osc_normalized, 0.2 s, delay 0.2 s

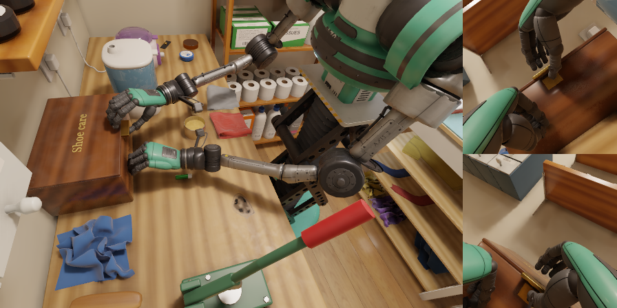R 628 -23 144, 72 37 -59, 52 27 81, 36, tips 15 21 124, 21 72 125, 4 73 126, -13 73 122, -27 75 109. L 619 41 57, 79 -13 -61, -60 10 -80, 0, tips 13 -43 122, 22 -50 125, 4 -50 125, -13 -50 121, -27 -53 110. Base. Camera 509 480 614, -24 -58 -78, -96 26 10

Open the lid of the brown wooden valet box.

[0.011, -0.002, 0.001, 0.000, 0.000, 0.000, 0.24, 0.000, 0.000, 0.000, 0.000, 0.000, 0.000, 0.000, 0.000, 0.000, 0.000, 0.000, 0.000, 0.000, 0.000, 0.000, 0.024, -0.001, -0.012, 0.000, 0.000, 0.000, 1.00, 0.006, 0.005, -0.001, 0.000, 0.000, 0.000, 0.000, 0.000, 0.000, 0.000, 0.000, 0.000, 0.000, 0.000, 0.000, 0.000, 0.000, 0.000]
